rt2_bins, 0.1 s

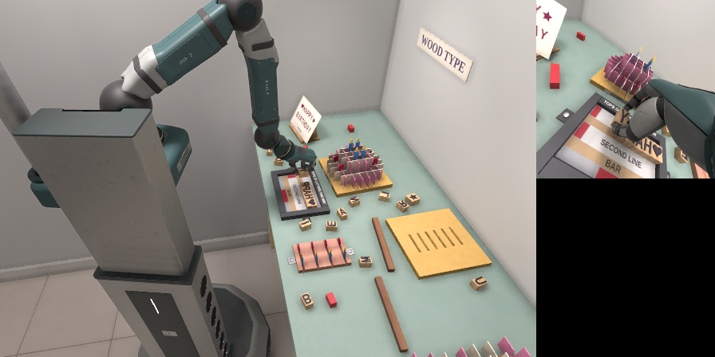R 290 -409 67, 19 1 -98, 23 -97 4, 15, tips 15 27 124, 15 68 125, 7 45 63. Base. Camera -608 -423 824, 74 11 -66, 11 -99 -5

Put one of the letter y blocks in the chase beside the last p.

0 128 128 123 128 130 128 254 128 128 128 128 128 128 128 128 128 128 128 128
